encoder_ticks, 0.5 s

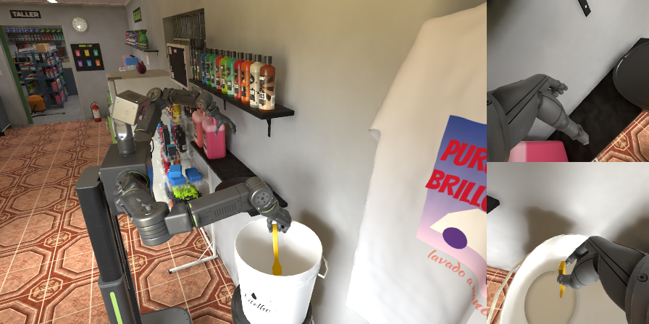R joints 129 74 -119 81 -78 68 -165, 536 -459 123, -9 21 -97, 99 -9 -11, 9, tips 11 22 105, 13 51 105, 5 37 57, -8 34 51, -18 33 46. L joints -24 135 47 107 105 -64 51, 505 209 240, 0 0 -100, -100 0 0, 81, tips 13 10 103, 18 -89 104, 3 -89 105, -11 -90 102, -24 -88 86. Torso joints 929. Camera 239 -1158 714, 23 88 -42, 97 -26 0
3510,2890,695,2975,1166,2816,170,9,11,22,105,13,51,105,5,37,57,-8,34,51,-18,33,46,1778,3585,2580,3266,3239,1316,2629,81,13,10,103,18,-89,104,3,-89,105,-11,-90,102,-24,-88,86,929

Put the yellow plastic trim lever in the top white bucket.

3348,2855,686,2887,1251,2718,98,0,13,28,104,14,46,103,5,37,57,-8,34,50,-18,33,47,1778,3585,2580,3267,3239,1315,2629,81,13,10,103,18,-89,104,3,-89,105,-11,-90,102,-24,-88,86,929
